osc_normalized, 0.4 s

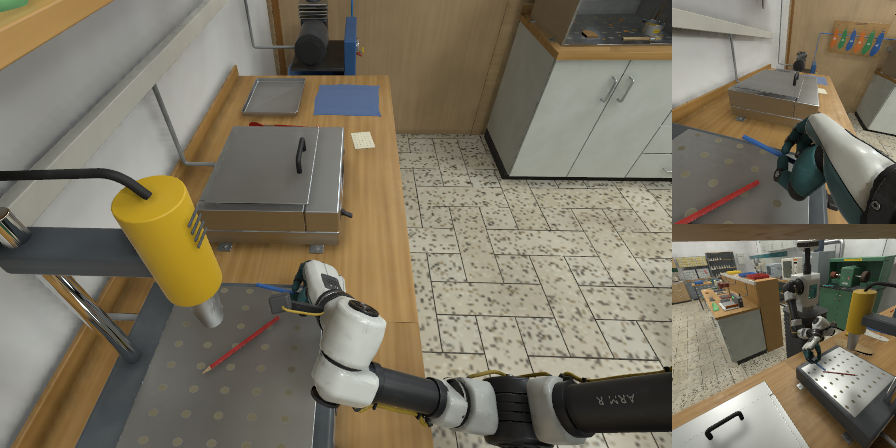R 542 -421 141, 55 -20 -81, -6 -98 20, 0, tips 18 37 107, 19 54 108, 6 45 63, -11 43 56, -22 42 51. Camera 432 -49 718, 5 -69 -72, -100 -5 -2

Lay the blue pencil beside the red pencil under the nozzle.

[0.233, 0.410, -0.091, 0.132, 0.166, 0.388, 0.99, 0.001, 0.011, -0.012, -0.002, -0.007, -0.006, 0.000, 0.000, 0.000, 0.000, 0.000, 0.000, 0.000, 0.000, 0.000]
